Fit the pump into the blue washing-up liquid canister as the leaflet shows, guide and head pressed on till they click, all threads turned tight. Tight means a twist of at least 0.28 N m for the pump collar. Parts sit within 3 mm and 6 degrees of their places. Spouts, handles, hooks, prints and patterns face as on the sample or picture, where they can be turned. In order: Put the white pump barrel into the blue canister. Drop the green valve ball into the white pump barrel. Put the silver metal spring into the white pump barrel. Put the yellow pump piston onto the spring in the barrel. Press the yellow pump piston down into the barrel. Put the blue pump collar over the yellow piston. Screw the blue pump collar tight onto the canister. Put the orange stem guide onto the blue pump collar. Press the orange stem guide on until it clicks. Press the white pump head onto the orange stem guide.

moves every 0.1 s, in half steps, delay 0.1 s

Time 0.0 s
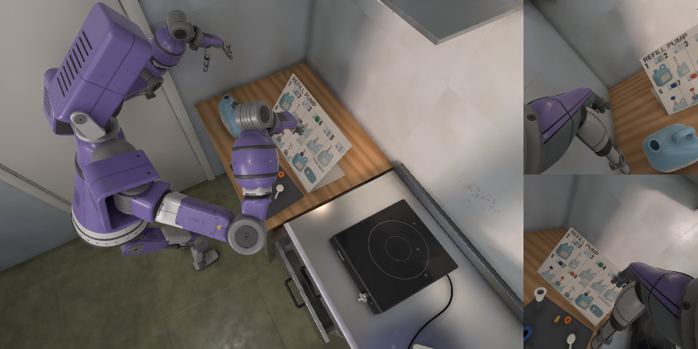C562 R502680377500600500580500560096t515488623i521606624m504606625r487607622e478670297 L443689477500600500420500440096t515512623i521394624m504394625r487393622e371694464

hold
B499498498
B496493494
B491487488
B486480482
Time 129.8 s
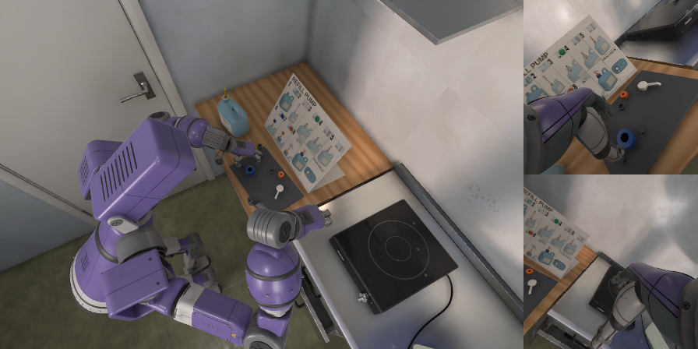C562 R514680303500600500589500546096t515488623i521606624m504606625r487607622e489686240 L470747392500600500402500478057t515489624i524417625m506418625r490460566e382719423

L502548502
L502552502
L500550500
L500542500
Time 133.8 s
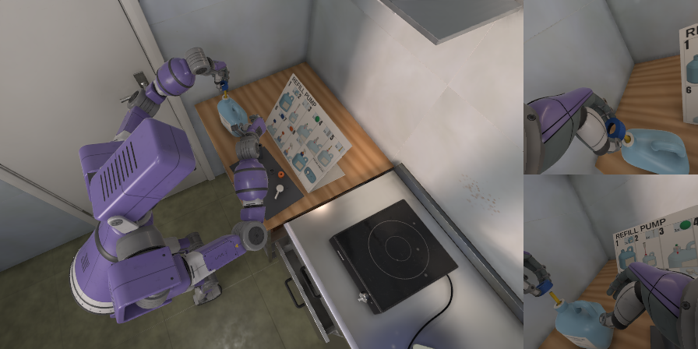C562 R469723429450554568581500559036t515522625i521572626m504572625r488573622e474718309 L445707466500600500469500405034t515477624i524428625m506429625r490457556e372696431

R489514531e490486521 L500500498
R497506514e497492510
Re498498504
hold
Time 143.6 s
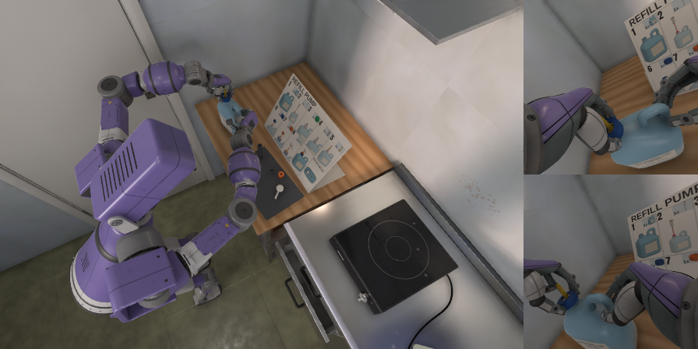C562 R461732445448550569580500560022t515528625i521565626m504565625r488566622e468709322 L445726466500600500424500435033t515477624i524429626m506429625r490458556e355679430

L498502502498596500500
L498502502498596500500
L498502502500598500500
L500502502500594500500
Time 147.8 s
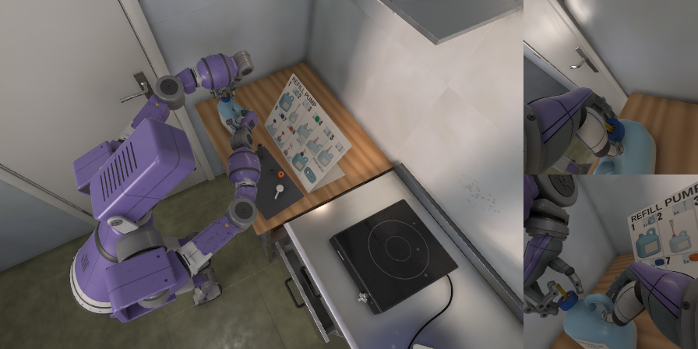C562 R461732445448550569580500560022t515528625i521565626m504565625r488566622e468709322 L445726466500600500599500486048t515485624i524422625m506422626r490460566e408673421

L500506500t500496500i500502500m500502499
L500506500500504500500t501489498i499505499m500505498r500500498
L500504500500522500500t501482496i499507498m499508497r500500497
L498502500500544500500t502479494i499510497m499511497r500500497
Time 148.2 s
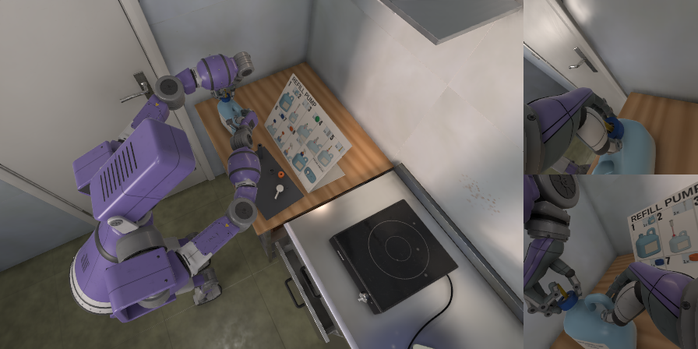C562 R461732445448550569580500560022t515528625i521565626m504565625r488566622e468709322 L445726466500600500599500484035t515478624i523428625m506428625r490460565e408673421

L498502502500572500500t501480495r500500497
L498502502500596500500t500482496i499509498m500509498r500500497e412474527
L498502500500610500500t500480495m501509497r500500497
L498502500500612500500t501479494i499510498m501510497r500500497
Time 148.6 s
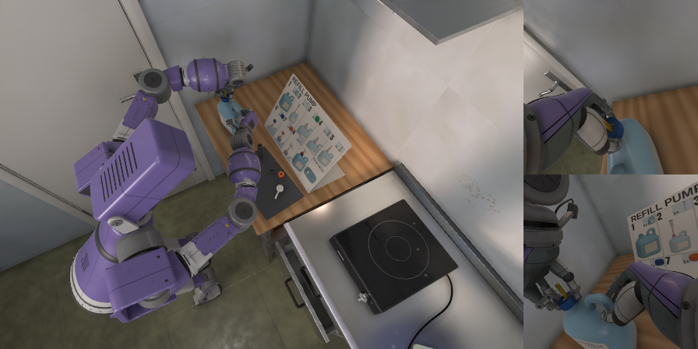C562 R461732445448550569580500560022t515528625i521565626m504565625r488566622e468709322 L445727466500600500576500435034t515478624i523429625m506429625r490460561e396669426

L498502500498612500500r500499497
L498502500500610500500
L498502502500608500500
L500502502500608500500r500499499
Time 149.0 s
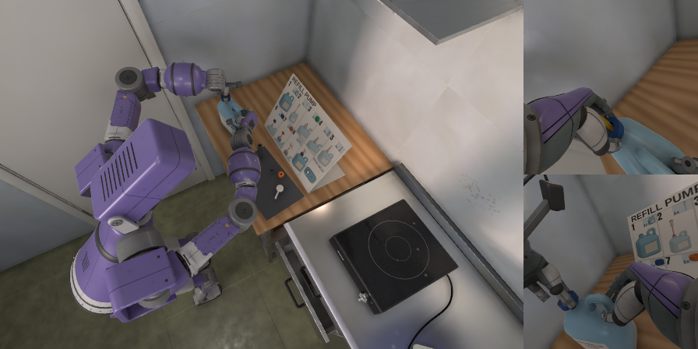C562 R461732445448550569580500560022t515528625i521565626m504565625r488566622e468709322 L445727466500600500508500400034t515478624i524429625m507429625r490459557e374671430

L500502502500610500500
L498502500500608500500
L498502500500602498500r499499499
L498502502498600498500
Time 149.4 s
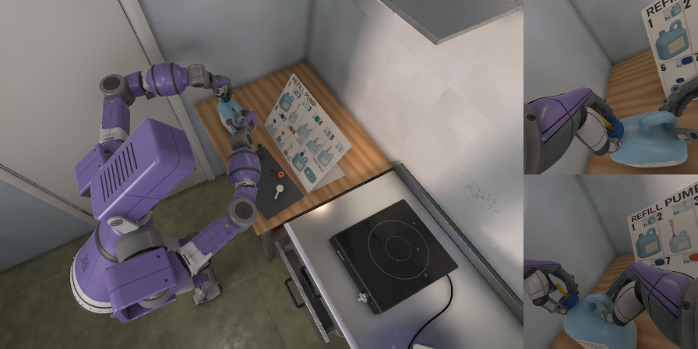C562 R461732445448550569580500560022t515528625i521565626m504565625r488566622e468709322 L445727466499600500437500423034t515477624i524429625m507428625r490458557e357677430

L498502502498596498500e492504497
L500502502500592500500
L500502502500592500500
L500502502500596500500
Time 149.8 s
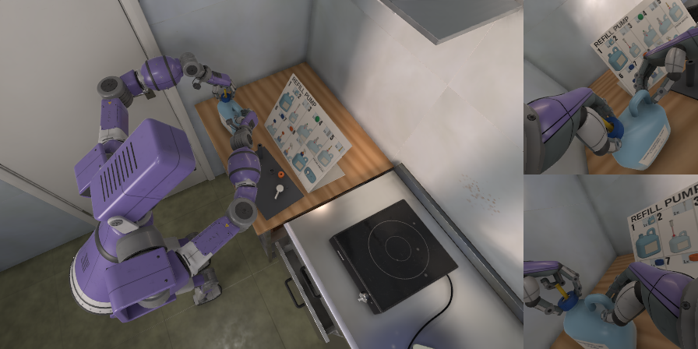C562 R461732445448550569580499560022t515528625i521565626m504565625r488566622e468709322 L445727466500600500402500479034t515477624i524429625m507429625r489457556e354679430

L500502502500594500500
L500502500500580500500
L500502500500560500500
L500502500500534500500
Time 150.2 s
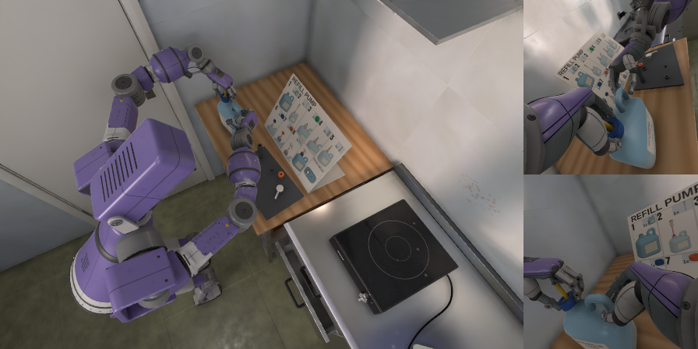C562 R461732445448550569580500560022t515528625i521565626m504565625r488566622e468709322 L445727466500600500407500538034t515477624i524429625m507429625r489457556e366679431

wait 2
Lt500482496i499508498m499508498
Lt499486497i499507499m499507499
Lt499490498i500505499m500505499
L500500500t500497500i500501500m501502500
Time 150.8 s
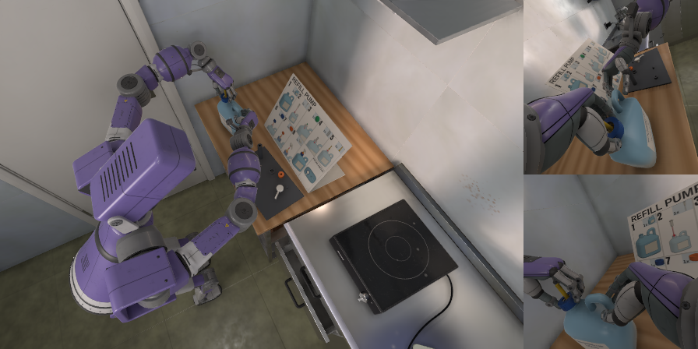C562 R461732445448550569580499560022t515528625i521565626m504565625r488566622e468709322 L445727466500600500411500546035t515478624i524429625m506428625r489457556e371679431

L500498502t501500500i500499500m501500500
L500496502t501501500m500499500
L500496500500496500500t500501500i500498500m500498500
L500496500500478500500t500502500i500498500m500498500
L500498500500454500500t500505500i500495500m500495500r500501502
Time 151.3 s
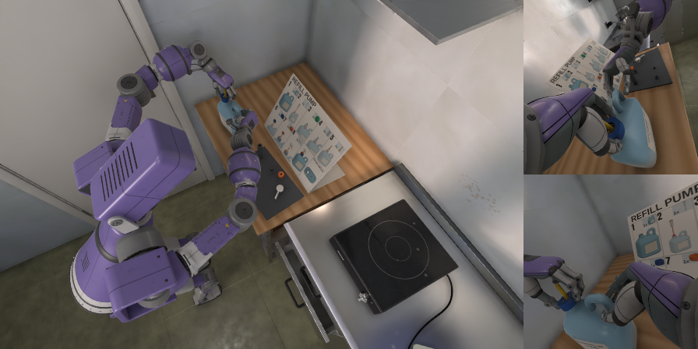C562 R461732445448550569580500560022t515528625i521565626m504565625r488566622e468709322 L445726466500600500411500546038t516480624i524427625m507427625r489457556e371679431

L500498500500428500500r500501505
L498500498500410500500r501501505
L500500498500404500500r501501506
L502498498500406498500r500501505
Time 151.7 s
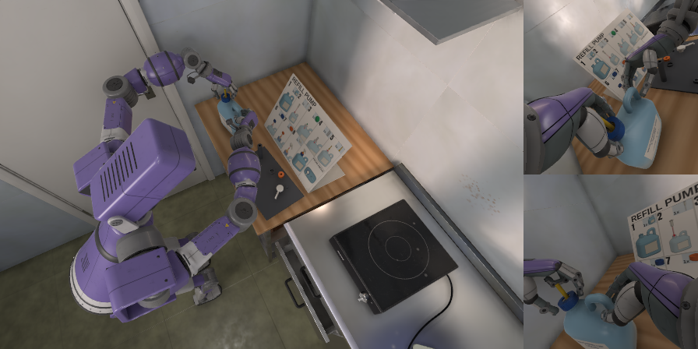C562 R461732445448550569580500560022t515528625i521565626m504565625r488566622e468709322 L444726466499600500400499493048t516485624i524422625m507422626r490458561e359680430

L502500500500406498500r500501504e479496494
L500500500500404500500t499500500
L500500502500402500500
L500500502500396500500
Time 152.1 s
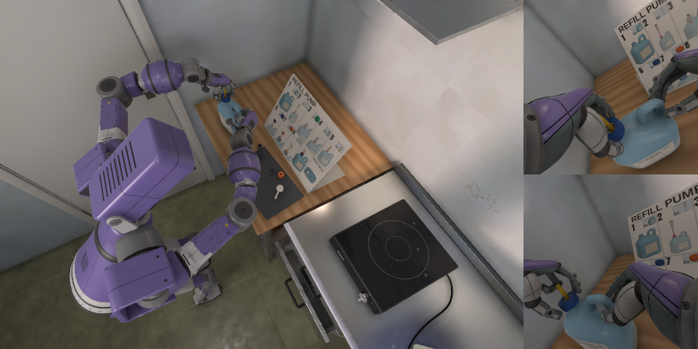C562 R461732445448550569580499560022t515528625i521565626m504565625r488566622e468708322 L445726466500600499426499433048t515485624i524422625m507422626r490460565e354679429

L502500502500392500500e565474507
L502500502502388500500
L500498502502390502500e597468502
L500500500500388502500
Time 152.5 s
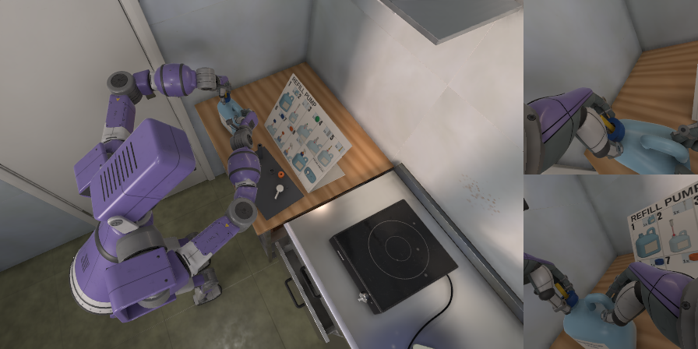C562 R461732445448550569580500560022t515528625i521565626m504565625r488566622e468709322 L445726466501600500492500400048t515485624i524422625m507422626r490460566e365675431

L500500500498388502500e607476489
L500502500498390502500
L500498500500390502500
L500500498500390502500
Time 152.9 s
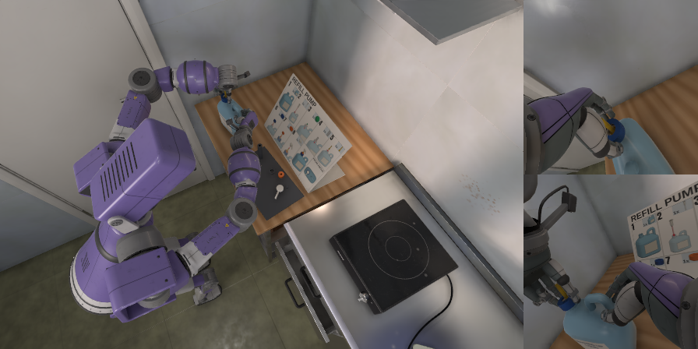C562 R461732445448550569580500560022t515528625i521565626m504565625r488566622e468709322 L445726467500600500565499424048t515485624i524422625m507422626r490460566e386671429

L500502498500398502500e597508466
L502502498500420500500
L502498500502446500500e558504474
L500500500500474500500
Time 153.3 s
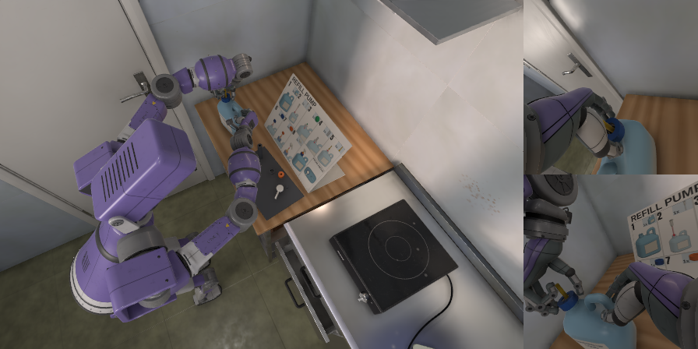C562 R461732445448550569580500560022t515528625i521565626m504565625r488566622e468709322 L445726466500600500598500479048t515485624i524422625m507422626r490460566e405673423

L498500502500492500500
L498502500
hold
Lt500495500i500504500m500505500
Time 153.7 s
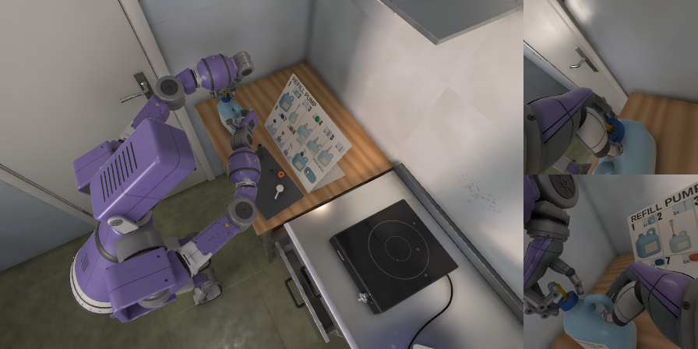C562 R461732445448550569580500560022t515528625i521565626m504565625r488566622e468709322 L445726466500600500599500486048t515485624i524422625m507422626r490460566e408674421

L500502500t500490500i500510500m500511500
L500504502t500496500i500502500m500502500
L500506502t501490498i499504499m500504498r500500498
L500506500500508500500t502482496i499506498m499507497r500500497
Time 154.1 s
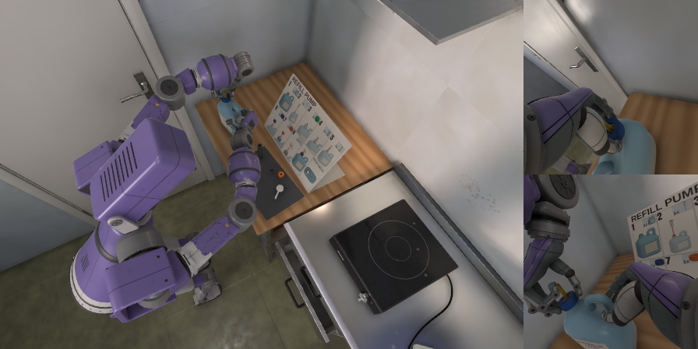C562 R461732445448550569580499560022t515528625i521565626m504565625r488566622e468709322 L445726466500600500599500486038t515480624i524427625m507427626r490460566e408674421

L500504500500528500500t502479495i499509498m499509497
L498502500500554500500t501480495i499510498m500510497r500500497
L498502502500582500500r500500497
L498502502500602500500e406474528
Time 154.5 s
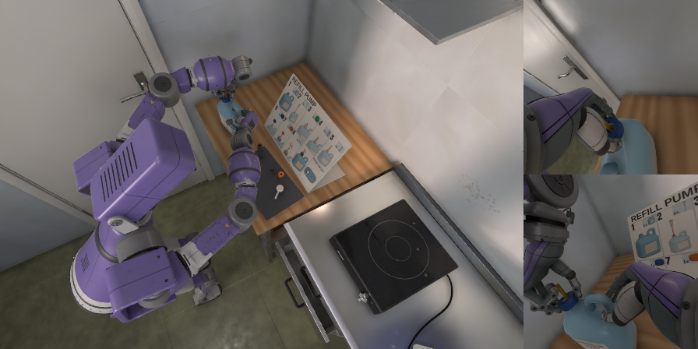C562 R461732445448550569580500560022t515528625i521565626m504565625r488566622e468709322 L445727466500600500592500461034t515478624i524429625m506428625r490459562e403672424

L498502500500608500500t501480495r500499497
L498502500500608500500
L498504500498608500500
L498502500498612500500r500499498
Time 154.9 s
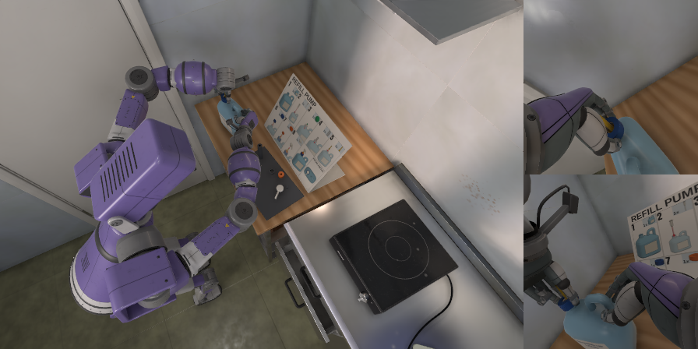C562 R461732445448550569580500560022t515528625i521565626m504565625r488566622e468709322 L445727466500600500539500408034t515478624i524429625m506428625r490459558e384669429

L498502502500610500500
L500502502500612500500
L498502500500610498500
L498502500500608498500
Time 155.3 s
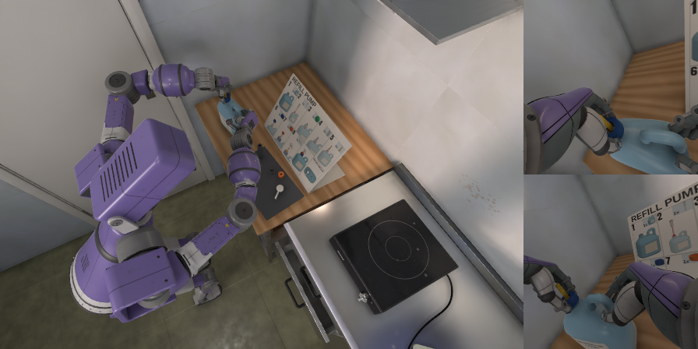C562 R461732445448550569580499560022t515528625i521565626m504565625r488566622e468709322 L445727466499600500463499407034t515478624i524429625m506428625r490458557e363675431

L498502502500602498500
L500502502500600500500
L500502502500596500500
L500502502500594498500e521496504
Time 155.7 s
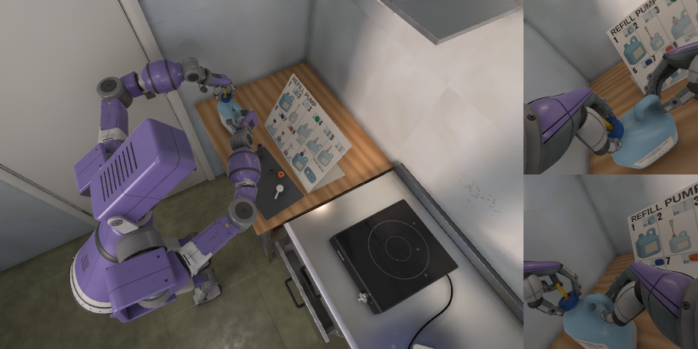C562 R461732445448550569580499560022t515528625i521565626m504565625r488566622e468709322 L445727466499600500411499454034t515477624i524429625m506428625r490458557e354680429

L500502502500584498500
L500502502500568498500
L500502500500544500500
L500502500500522500500
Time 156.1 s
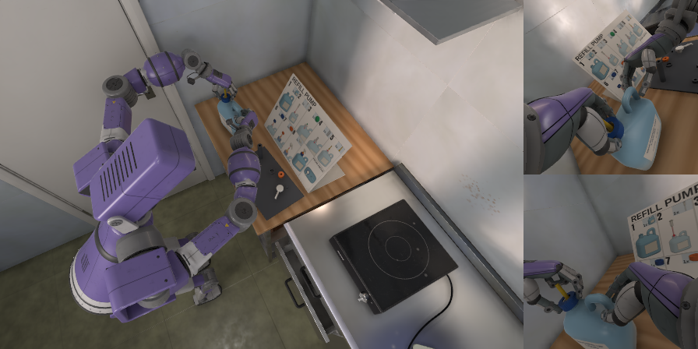C562 R461732445448550569580499560022t515528625i521565626m504565625r488566622e468709322 L445727466500600500400500507034t515478624i524429625m506428625r490458557e359679430

hold
hold
Lt500481495i499509498m500509498r500499499
L500500500t500491498i500504499m500504499
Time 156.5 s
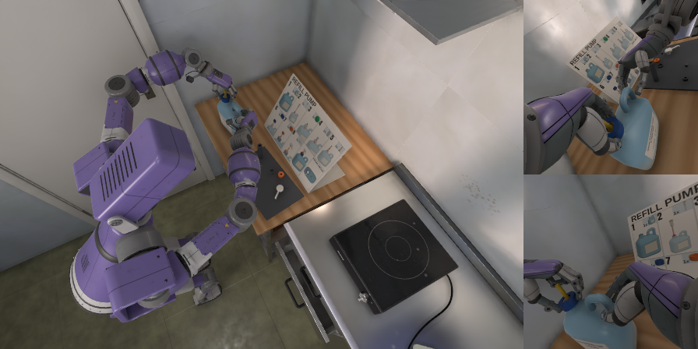C562 R461732445448550569580499560022t515528625i521565626m504565625r488566622e468709322 L445727466500600500401500512034t515477624i524429625m506428625r490458557e361679431

L500498500t501500500i500499500m500501500r500501500
L500496502t500501500m500499500r500501501
L500496500500496500500t500501500i500498500m500498500
L500496500500478500500t500502500i500498500m500498500
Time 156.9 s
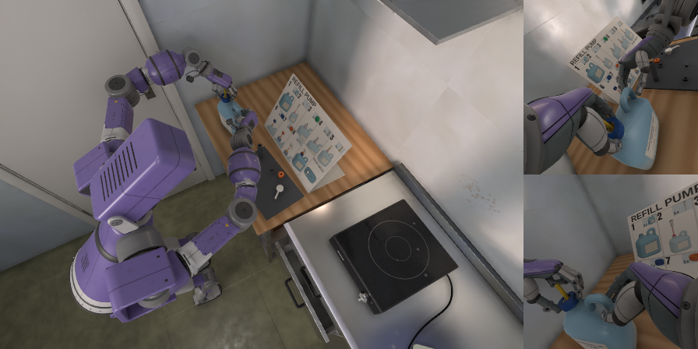C562 R461732445448550569580500560022t515528625i521565626m504565625r488566622e468709322 L445727466500600500401500512037t515479624i524427625m507427625r490458556e361679431

L500498500500456500500t500503500i500497500m500497500
L500498500500432500500t500503500
L500500500500416500500t500503500i500497500m500498500r500501504e469498491
L502500498500410500500m500498500r500501505
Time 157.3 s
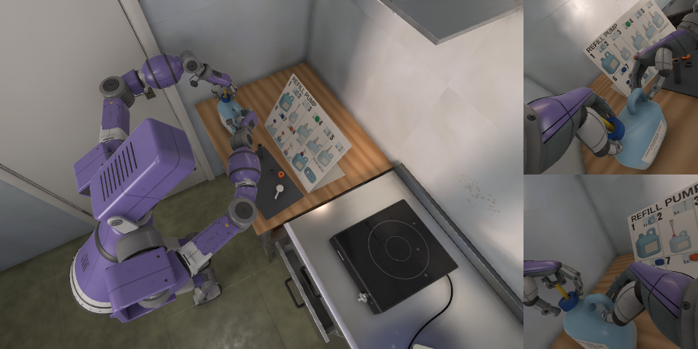C562 R461732445448550569580500560022t515528625i521565626m504565625r488566622e468709322 L445727466500600500403500476044t515482624i524424625m507424625r490458557e356680430

L502500498500404500500t500502500r500501506
L500500500500400500500r500501505
L500498502502396500500r500501504
L502498502502390500500
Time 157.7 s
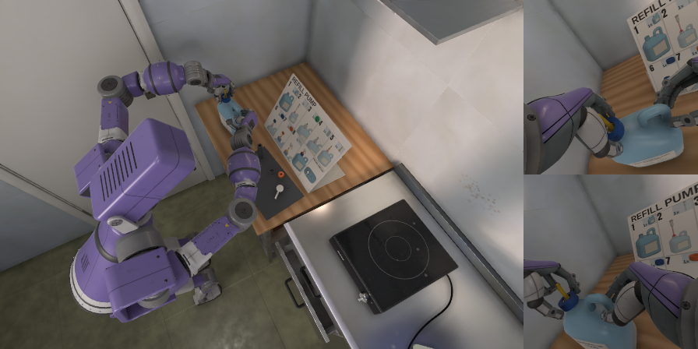C562 R461732445448550569580499560022t515528625i521565626m504565625r488566622e468709322 L445727466500600499439499421047t515484624i524422625m507422625r490460564e355678430

L502500502500386500500
L502500502500394500500
L500500500500416502500e578476498
L500502498500444502500
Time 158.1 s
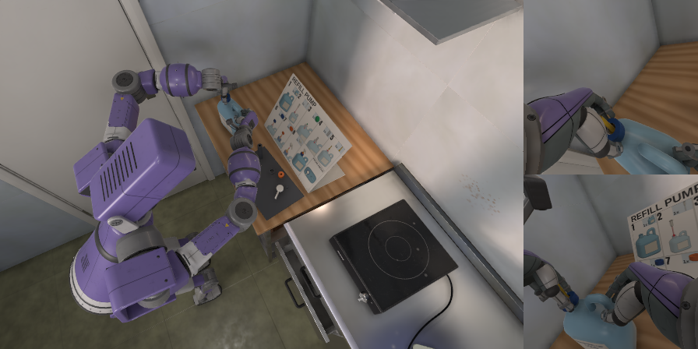C562 R461732445448550569580500560022t515528625i521565626m504565625r488566622e468709322 L445726466501600500509500400048t515485624i524422625m507422625r490460566e370674431

L500500500500470502500
hold
hold
L498502500t500498500i500501500m500501500
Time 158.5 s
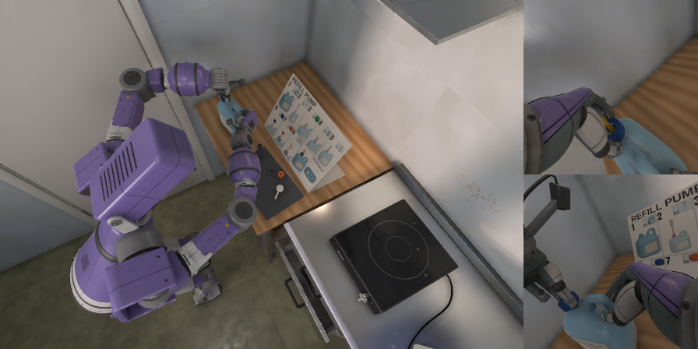C562 R461732445448550569580500560022t515528625i521565626m504565625r488566622e468709322 L445726466500600500528500404048t515485624i524422625m507422625r490460566e377672430

L500504500t500493500i500507500m500507500
L500504500t500488500i500511500m500512500
L500504500t500495500i500505500m500505500
L500504500t501489498i499502499m499503498r500500499
L500504500500504500500t503472491i498510497m499510495r500500497
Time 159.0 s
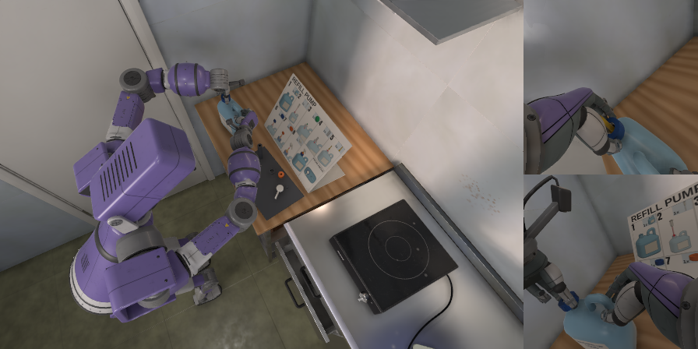C562 R461732445448550569580500560022t515528625i521565626m504565625r488566622e468709322 L445727466500600500528500404036t515480625i524429625m507428626r490460566e377672430

L500504500500516500500t505459483i497518495m499518493
L498502502500530500500i498519495m500518493r500500497
L498502502500538500500t504459483i498522494m500521493r500500497
L498502502500536500500m500521492
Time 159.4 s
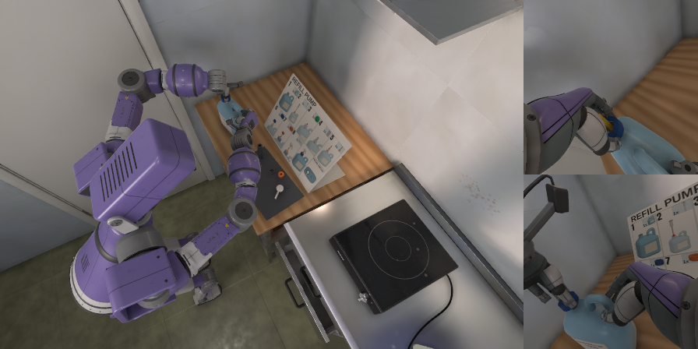C562 R461732445448550569580499560022t515528625i521565626m504565625r488566622e468709322 L445727466500600500517500402033t516476624i524428625m506428624r490460563e374673431

L500502502500524500500r500500497
Lt503459482
Lm499520492r500499497
Lt504460483i497520494
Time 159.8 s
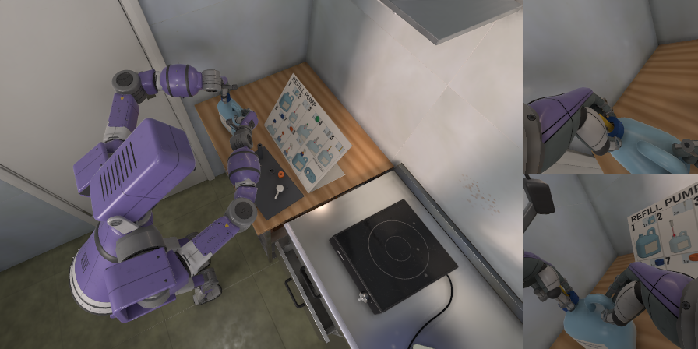C562 R461732445448550569580499560022t515528625i521565626m504565625r488566622e468709322 L445727466500600500500500400033t516477624i525429625m506429625r490460559e370674431

L498502500500502500500
L498504500500516500500t504461484m500519493r500499499
L498504502500530500500
L498502502500538500500
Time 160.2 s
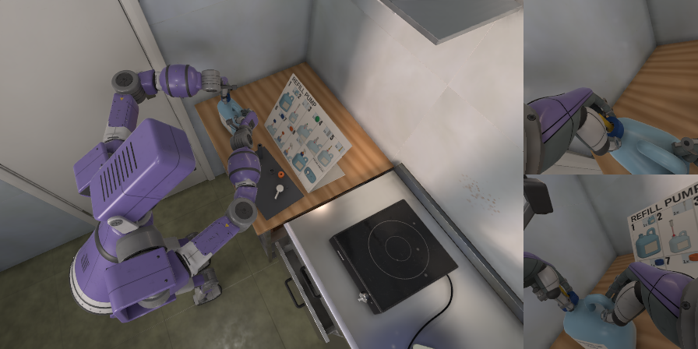C562 R461732445448550569580500560022t515528625i521565626m504565625r488566622e468709322 L445727466500600500496500400032t515476624i524429625m505429625r490459557e369675431

L498504502500536500500r500499499
L500504502500526500500
hold
hold
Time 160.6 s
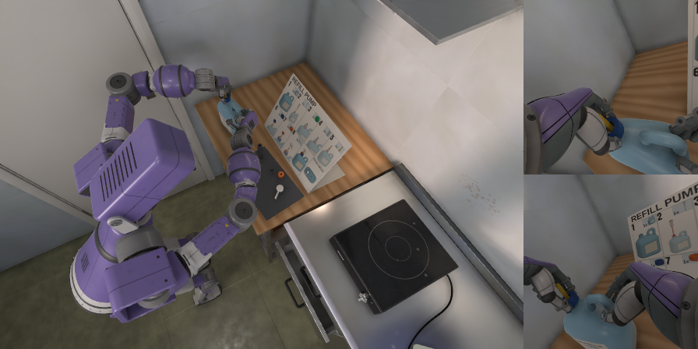C562 R461732445448550569580499560022t515528625i521565626m504565625r488566622e468709322 L445727466500600500474500404032t516477624i524429625m505429625r490457556e363677431

hold
hold
hold
Lt502461484m501518493
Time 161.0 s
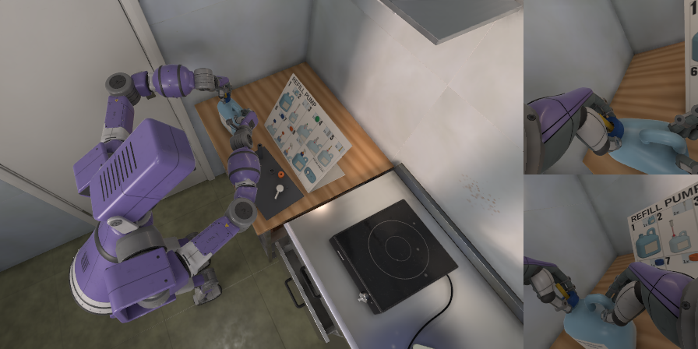C562 R461732445448550569580499560022t515528625i521565626m504565625r488566622e468709322 L445727466500600500473500404032t516477624i524429625m505429625r490457556e363677431

hold
hold
hold
hold
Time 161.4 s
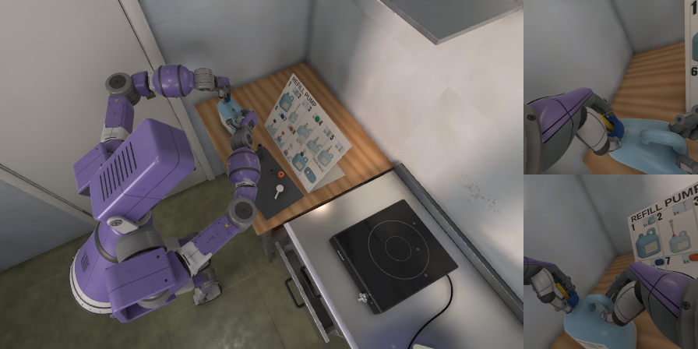C562 R461732445448550569580499560022t515528625i521565626m504565625r488566622e468709322 L445727466500600500473500404033t516477624i524429625m506429625r490457556e363677431

hold
L500504500500516500500
L500504500500532500500
L500504500500540500500
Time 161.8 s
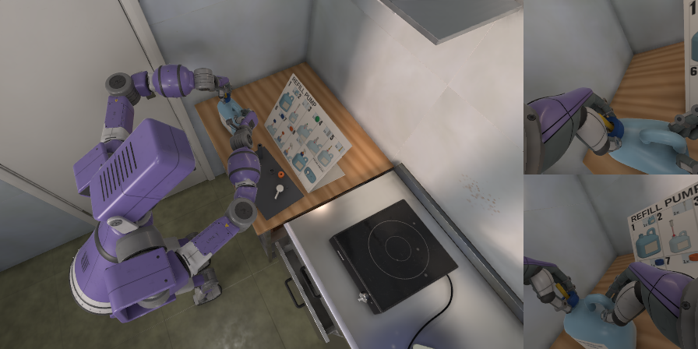C562 R461732445448550569580499560022t515528625i521565626m504565625r488566622e468709322 L445727466500600500472500404033t516477624i524429625m506429625r490457556e362677431

L500504500500538500500
L500504500500526500500t500462484
hold
Rt501502499
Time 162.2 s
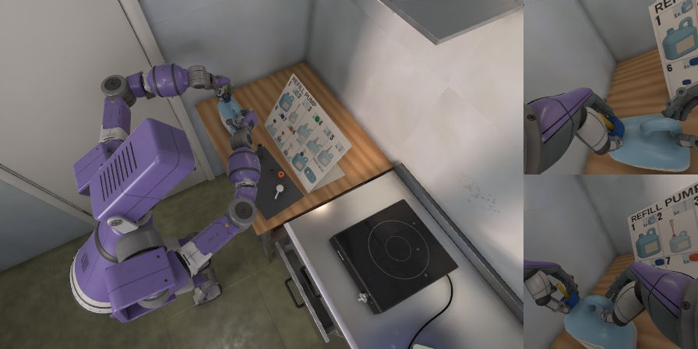C562 R461732445448550569580499560023t515527625i521565626m504565625r488566622e468709322 L445727466500600500449500414033t518477624i524429625m506429625r490457556e357679430

hold
Rt501503499 Lt498461484
Rt500504499 L500504498498506500500
L500504498498514500500
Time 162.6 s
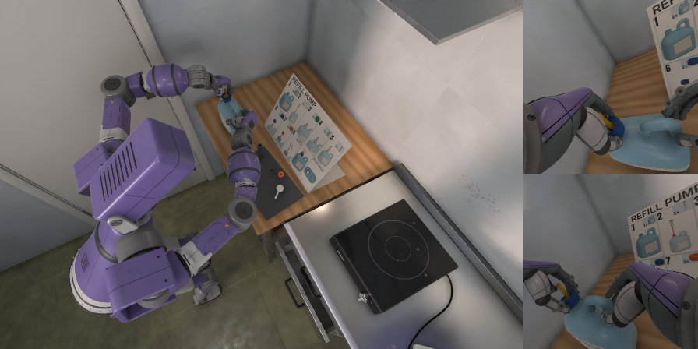C562 R461732445448550569580499560024t515526625i521565626m504565625r488566622e468709322 L445727466500600500448501415033t518476624i524428625m506429625r490457556e357679430

Rt500505499 L500504500500520500500
L500504498500522500500t497462484
Rt501506499 L498504498500518502500
hold
